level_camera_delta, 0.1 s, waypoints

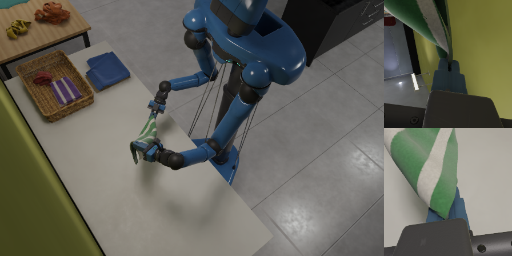R -119 1557 1065, -34 59 -73, -93 -14 33, 7. L -158 1326 776, -85 22 48, -53 -28 -80, 3. Base. Camera 2554, 7 83 55, 100 -8 0

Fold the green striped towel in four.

R480484524504499500499 L481526490525488485498 B500500500
